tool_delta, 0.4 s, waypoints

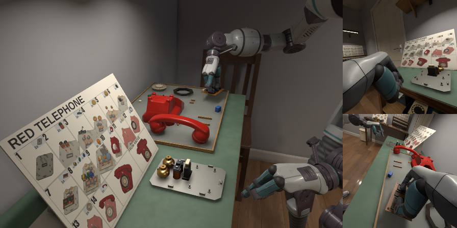R 215 443 1155, 17 98 -11, -57 0 -82, 15, tips 24 33 134, 26 81 136, 9 56 79. L 199 457 470, -70 70 14, 66 57 50, 0, tips 29 -54 100, 26 -59 153, 8 -54 93. Base. Camera 503, 0 44 90, 100 -1 0

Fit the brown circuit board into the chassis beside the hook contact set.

R546587465511501449485t501517493i503484492m500500500 L500500501500500500500t500498500i499499500m500500500 B500500500
